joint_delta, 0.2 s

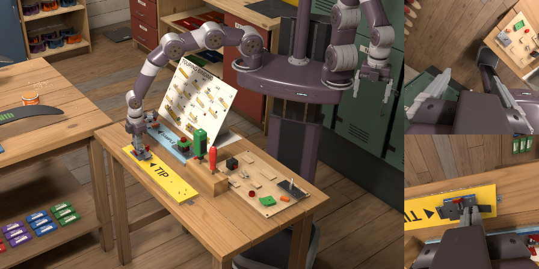R joints 52 75 12 62 0 30 -21, 355 -569 44, 0 0 -100, -51 -86 0, 8. L joints 37 -6 1 133 0 52 -37, 248 332 429, 0 0 -100, 0 -100 0, 94. Torso joints 899. Base. Camera 2002 431 1346, -77 -33 -55, -39 92 0

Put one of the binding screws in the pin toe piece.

R500508499493500499500492 B500500500
